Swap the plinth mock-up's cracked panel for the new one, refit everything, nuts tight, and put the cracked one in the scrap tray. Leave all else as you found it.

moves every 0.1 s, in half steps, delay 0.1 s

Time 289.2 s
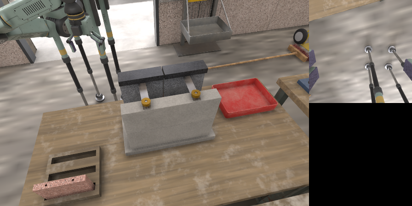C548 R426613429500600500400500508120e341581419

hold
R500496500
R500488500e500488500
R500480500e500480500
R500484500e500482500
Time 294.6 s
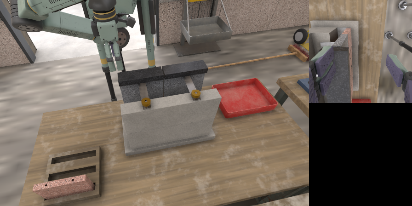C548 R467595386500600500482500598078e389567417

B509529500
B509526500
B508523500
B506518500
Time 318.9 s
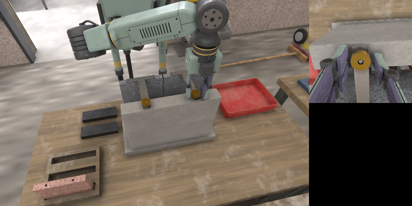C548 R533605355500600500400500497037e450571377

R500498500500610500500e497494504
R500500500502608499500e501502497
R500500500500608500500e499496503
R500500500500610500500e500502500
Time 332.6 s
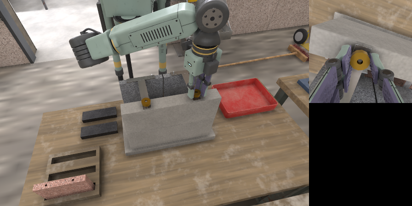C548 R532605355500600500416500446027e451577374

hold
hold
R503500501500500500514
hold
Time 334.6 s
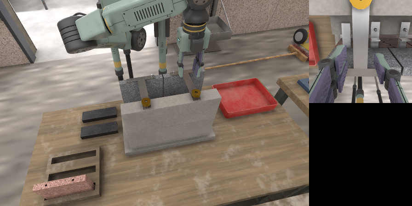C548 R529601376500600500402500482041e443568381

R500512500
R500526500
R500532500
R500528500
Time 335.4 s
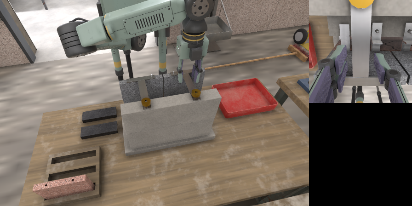C548 R529607376500600500402500481041e442571380

hold
hold
hold
hold
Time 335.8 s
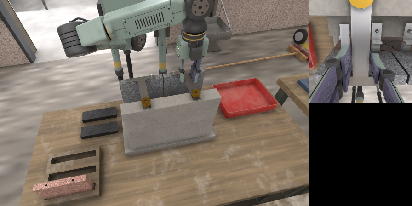C548 R529607376500600500402500481026e442571380

hold
hold
hold
hold
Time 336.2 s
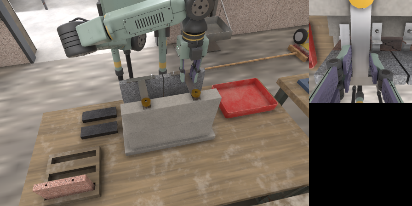C548 R529607376500600500402500481026e442571380

hold
R499496498505500502500
R499492498510500502500
R501490497511500503500
R501492497510500502500
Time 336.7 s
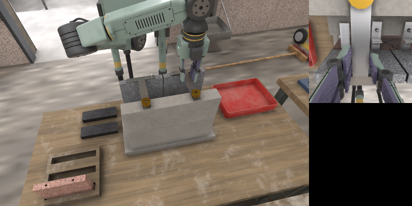C548 R529606376500600503402500481025e443571379

R502494499508500502500
R500496500505502502500
R505498502504510500500
R513498502502520499500
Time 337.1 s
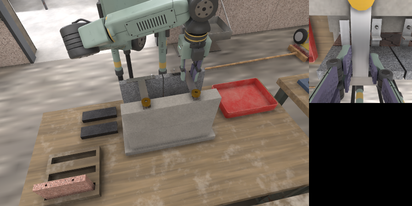C548 R529605375498600508402500482025e444572379

R521500500500528500500
R527500499500536500500
R529500498500540500500e520498494
R528500497500540500500e521506489
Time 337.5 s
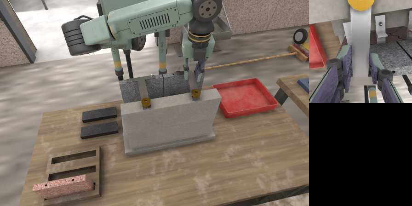C548 R533605376500600509400500501025e446569379

R527498495500538500500
R528498494502540499500e520502494
R528498492499538498500e521512489
R526500489499538498500
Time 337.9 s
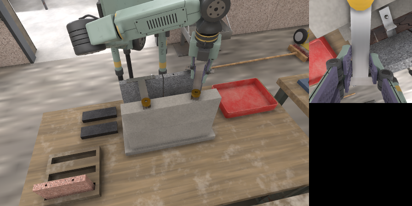C548 R538605375502600509404499529025e451569378

R525500487500538500500e518498495
R524498485500540500500e521510489
R523498483500538500500e518510491
R523498483499538498500
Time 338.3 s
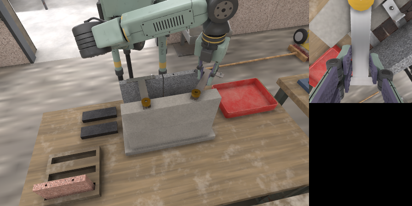C548 R544605372505600508416500554025e455571376

R522498482499540498500
R519498481499540498500e514500497
R516500478500538500500e519512490
R515500476500538500500e517506493
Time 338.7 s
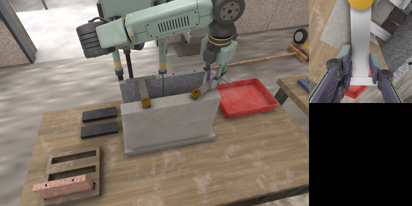C548 R548605369508600506435500576025e458570376

R515500476500538500500
R512498476500538500500
R511498474500540500500e513508495
R509498475500540500500e513516491
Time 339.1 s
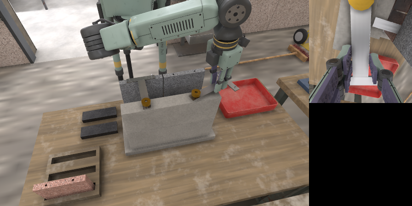C548 R551605364508600504458500591025e461570375

R507500478498530501500
R503500485498520501500
R503504494498512505500
R504508498497504511500
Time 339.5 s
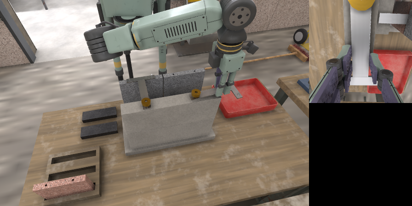C548 R553605359509600502479500598025e463572374

R503510501498500513500
R503508501497500511500
hold
R500500500499500503500
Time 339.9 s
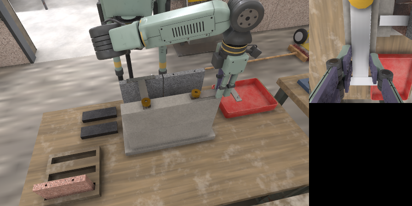C548 R553607359501600500482500598025e467570375

hold
hold
R500500500500500500515
hold
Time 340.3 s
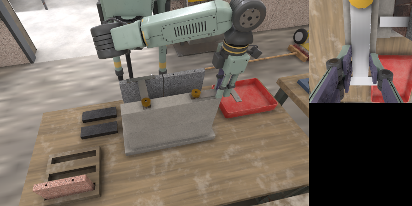C548 R553607359500600500482500598025e468570375

hold
hold
hold
hold
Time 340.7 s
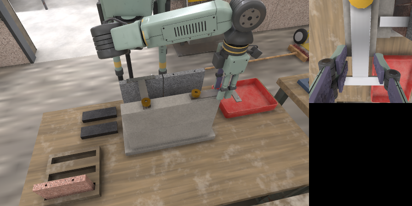C548 R553607359500600500482500598041e468570375

R500496500
R500478500
R498458501500502500500
R486458499500516500500
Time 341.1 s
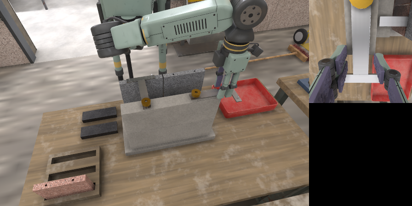C548 R553604359500600500482500598041e468569375

R470468495500530500500
R444486489500540500500
R423496487500540500500
R405500483500540500500e416510508
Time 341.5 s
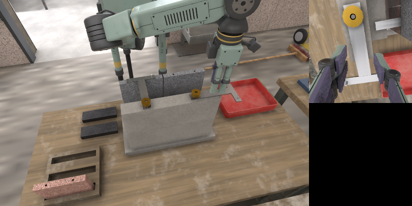C548 R545599357500600500504500600041e464565378

R399500481500540500500e417524506
R398502482503540501500e417520515
R395502481501542502500e417508526
R395500481501542502500
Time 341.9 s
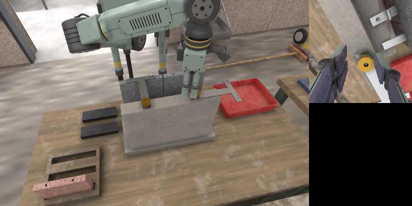C548 R525599354500600500532500595041e446568380

R395500481500540500500
R395502481500540500500
R402502482501540502500
R419500484501540502500
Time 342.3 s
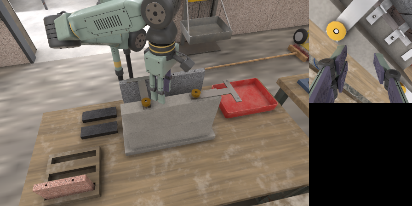C548 R503599349501600499558500582041e429569388

R438500490501544502500
R466500495500566500500
R490500498500586500500e497490511
R499500498501578502500e503496501
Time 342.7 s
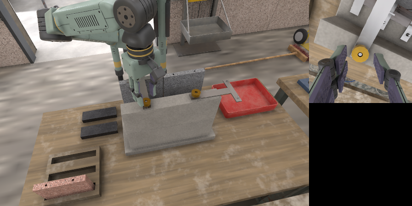C548 R492599347501600500586500551041e421567395

R502500499501556502500
R500500500500532500500
hold
hold
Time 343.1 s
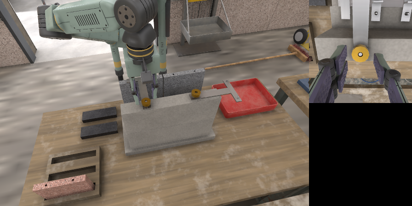C548 R492599347500600500598500518041e421566396

hold
R500514500
R500526500
R500530500
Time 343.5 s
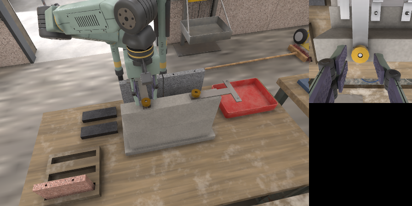C548 R492601347500600500598500519041e421566396

R500526500
R500516500
hold
hold
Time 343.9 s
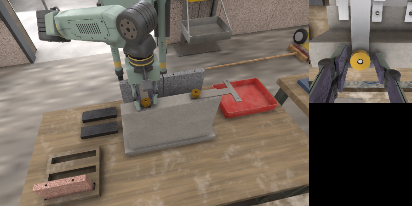C548 R492605347500600500598500519041e419568395

R500498500500500500460
hold
R500500500
hold
hold
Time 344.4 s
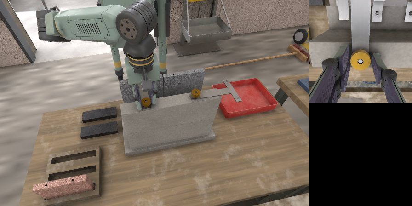C548 R492605347500600500598500519030e419568395

hold
hold
hold
hold
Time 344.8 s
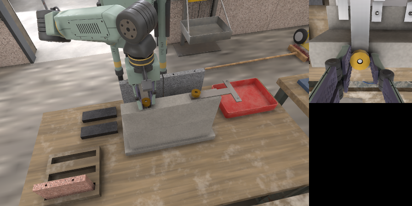C548 R492605347500600500598500519027e419568395

hold
R498500501500458500500
R498500501500414500500
R498500501500390500500
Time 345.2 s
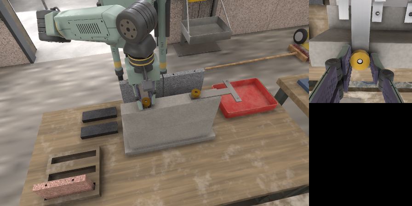C548 R492605347500600500596500527027e419569395

R500500500500388500500
R499500498500390500500e503522485
R499500498500392500500e501512493
R499500498498390501500e501496502
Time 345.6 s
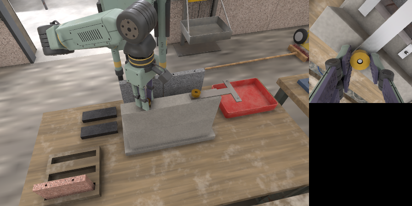C548 R492605348500600500549500587027e420577390

R499500498498390501500
R499500498500392500500e500500500
R499500498500390500500e499496503
R499500498500392500500e499488507
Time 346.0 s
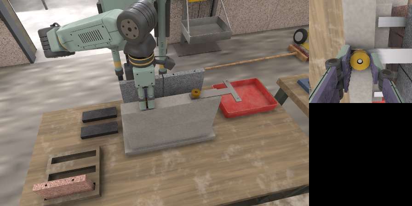C548 R492605348500600500474500596027e420578389

R499500498500394500500e500502500
R501500497500394500500e500500500
R501500497500390500500e501504497
R501500497500392500500e500500500
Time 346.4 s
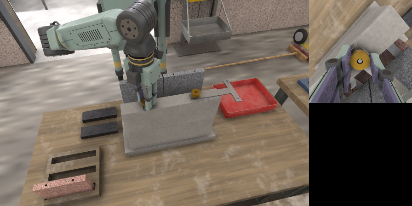C548 R492605348500600500414500551027e420577390

R501500497500390500500e499496503
R501500497499390498500e498500501
R502500499499396498500
R502500499500414500500
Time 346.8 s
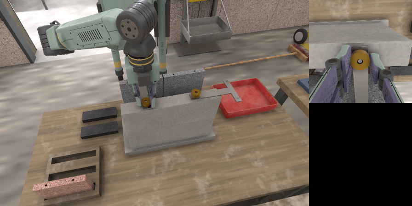C548 R492605348500600500403500476027e420577390

R502500499500438500510
R502500499499468498500
hold
hold
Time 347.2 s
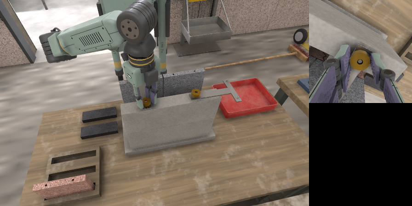C548 R492605347500600500424500435033e420582387

R500500500500508500500
R500500500500544500500
R500500500500582500500e496462522
R500500500500606500500
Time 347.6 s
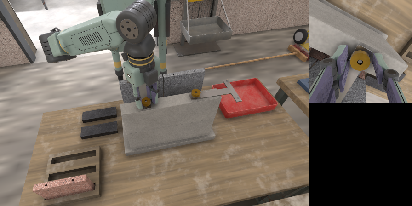C548 R492605347500600500417500444037e420581388

R500500500500610500500
R500500500500608500500
R500500500500608500500
R501498502500610500500e500480513
